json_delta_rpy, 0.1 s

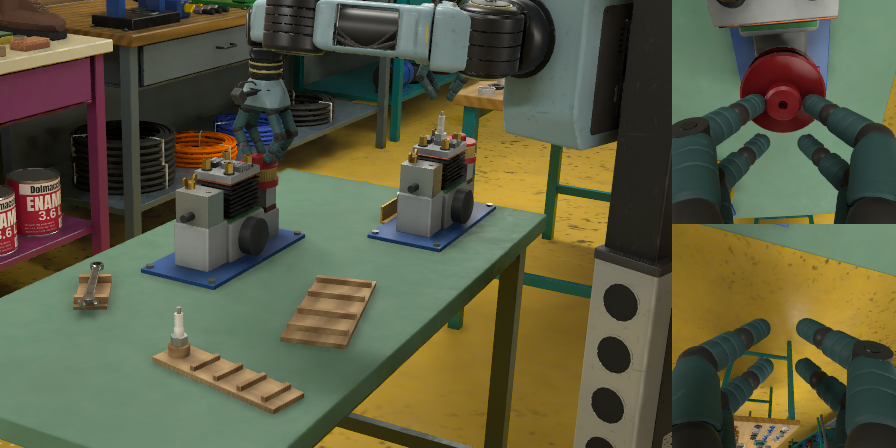R 547 -247 220, 16 -25 -96, 84 54 0, 19, tips 19 -18 131, 19 17 131, -19 17 131, -19 -17 131. L 564 215 159, 1 0 -100, 97 24 1, 27, tips 19 22 132, 19 -22 131, -19 -20 131, -19 20 131. Base. Camera -837 1414 648, 67 -67 -32, -69 -72 3

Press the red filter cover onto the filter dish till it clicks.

{"right": {"grip": 0.16}, "left": {"position": {"x": -0.7, "y": 0.8, "z": 2.1}, "grip": 0.18, "thumb": {"thumb_x": 0.0, "thumb_y": -2.0, "thumb_z": -0.8}, "index": {"index_x": 0.0, "index_y": -5.0, "index_z": 0.1}, "middle": {"middle_x": 0.0, "middle_y": 1.5, "middle_z": 0.0}, "ring": {"ring_x": 0.0, "ring_y": -2.4, "ring_z": 0.1}}}
